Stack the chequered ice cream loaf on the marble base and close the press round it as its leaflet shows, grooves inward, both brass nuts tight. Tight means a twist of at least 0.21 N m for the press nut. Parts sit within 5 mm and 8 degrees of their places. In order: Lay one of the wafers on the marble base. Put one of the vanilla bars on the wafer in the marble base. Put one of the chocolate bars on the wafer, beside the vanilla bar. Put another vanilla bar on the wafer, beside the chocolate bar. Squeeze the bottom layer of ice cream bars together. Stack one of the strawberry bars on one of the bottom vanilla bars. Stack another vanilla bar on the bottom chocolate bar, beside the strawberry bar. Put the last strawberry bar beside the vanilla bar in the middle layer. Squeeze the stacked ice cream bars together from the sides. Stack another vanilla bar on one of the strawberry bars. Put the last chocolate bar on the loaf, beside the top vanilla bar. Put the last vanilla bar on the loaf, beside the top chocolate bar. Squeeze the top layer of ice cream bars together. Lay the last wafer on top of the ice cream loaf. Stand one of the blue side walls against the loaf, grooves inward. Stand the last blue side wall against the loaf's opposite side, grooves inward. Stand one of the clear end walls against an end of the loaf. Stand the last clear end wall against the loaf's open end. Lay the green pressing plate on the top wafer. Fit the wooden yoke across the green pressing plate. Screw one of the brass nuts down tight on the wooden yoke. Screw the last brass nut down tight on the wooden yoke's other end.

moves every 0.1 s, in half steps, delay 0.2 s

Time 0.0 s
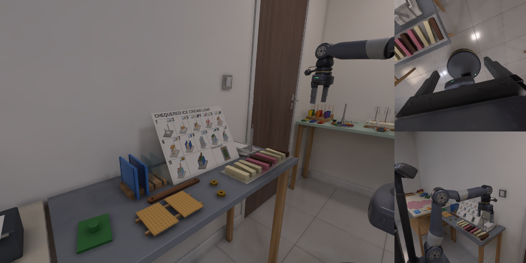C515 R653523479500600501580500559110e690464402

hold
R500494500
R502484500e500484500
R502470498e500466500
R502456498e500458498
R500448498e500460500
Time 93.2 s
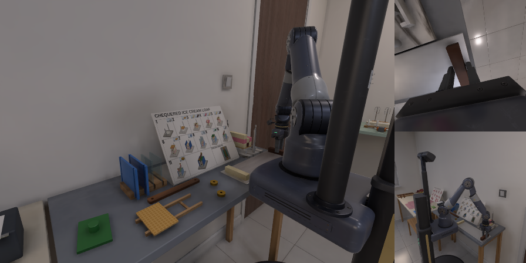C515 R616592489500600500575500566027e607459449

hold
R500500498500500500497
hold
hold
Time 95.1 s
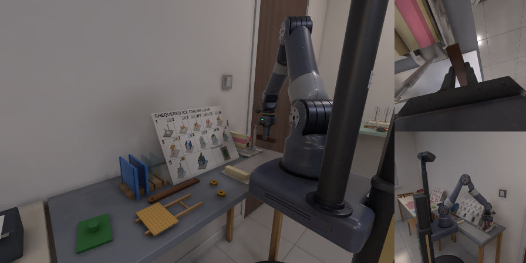C515 R592570499500600500575500566024e594451440

R433462525
R439480524
R441496524
R446506521
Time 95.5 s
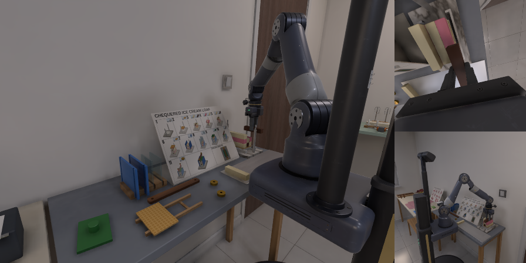C515 R579563504500600500575500566024e587450439

R454506519
R467504513
R481502507
R491502503
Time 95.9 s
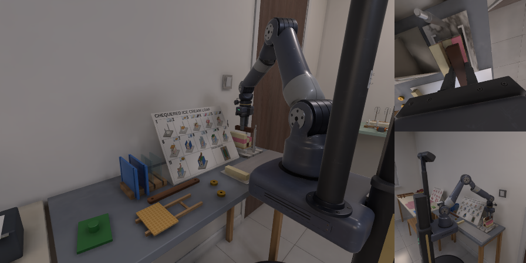C515 R569564508500600500575500566024e582453443

hold
hold
hold
R500506498
R500516498500498498500
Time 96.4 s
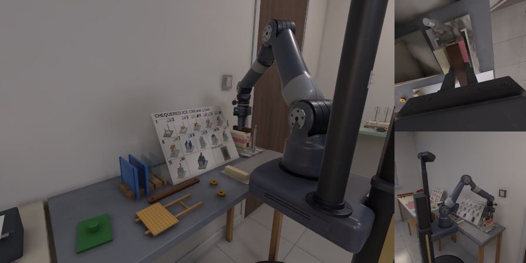C515 R568564509500600500575500566024e582454443

R500526498
R500530498
R502524498
R502516500
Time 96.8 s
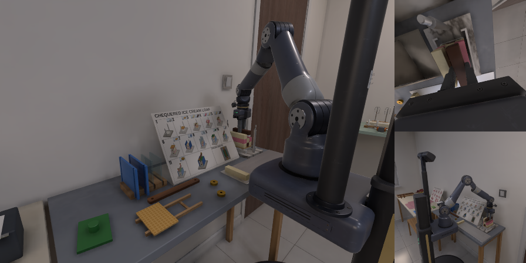C515 R568570508500600500574500567024e581456446

hold
R500502498
hold
hold
